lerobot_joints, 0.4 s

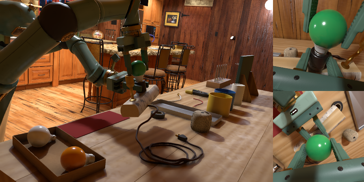R joints -17 146 59 79 154 -110 149, 619 -254 216, 25 -5 -97, 94 23 23, 59. L joints 141 -12 -123 80 157 38 129, 638 -263 156, 59 -81 -1, -80 -58 -16, 38. Torso joints 119. Camera 267 -1060 345, 39 89 -23, 92 -38 11
{"right_j1.pos": -17.1, "right_j2.pos": 146.3, "right_j3.pos": 59.1, "right_j4.pos": 79.3, "right_j5.pos": 154.3, "right_j6.pos": -110.2, "right_j7.pos": 148.8, "right_grip.pos": 53, "left_j1.pos": 140.7, "left_j2.pos": -12.4, "left_j3.pos": -122.9, "left_j4.pos": 80.0, "left_j5.pos": 157.1, "left_j6.pos": 38.2, "left_j7.pos": 129.0, "left_grip.pos": 35, "t1.pos": 118.5}

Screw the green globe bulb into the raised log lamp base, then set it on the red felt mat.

{"right_j1.pos": -17.1, "right_j2.pos": 146.1, "right_j3.pos": 59.2, "right_j4.pos": 79.7, "right_j5.pos": 154.1, "right_j6.pos": -110.1, "right_j7.pos": 148.4, "right_grip.pos": 66, "left_j1.pos": 140.9, "left_j2.pos": -12.4, "left_j3.pos": -122.9, "left_j4.pos": 80.0, "left_j5.pos": 157.3, "left_j6.pos": 38.4, "left_j7.pos": 128.9, "left_grip.pos": 0, "t1.pos": 118.7}
